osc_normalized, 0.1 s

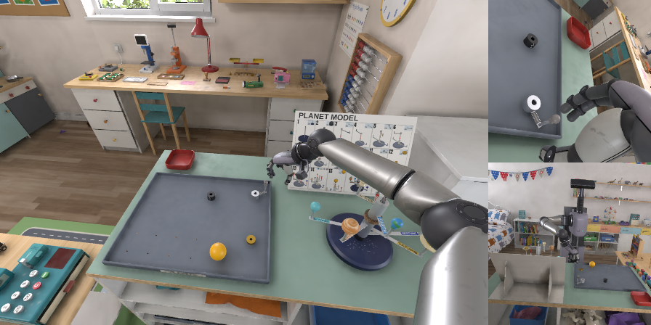R 606 -194 945, -1 -1 -100, 74 67 -1, 40, tips 13 13 104, 20 65 105, 5 66 106, -9 34 55. Base. Head -8 41. Camera 135 -14 1438, 75 -10 -66, -14 -99 0

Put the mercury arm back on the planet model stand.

[0.055, 0.075, -0.092, 0.005, 0.000, 0.102, -0.01, 0.000, 0.000, 0.000, 0.000, 0.000, 0.000, 0.000, 0.000, 0.000, 0.000, 0.000, 0.000, 0.000, 0.000, 0.000, 0.000, 0.000]
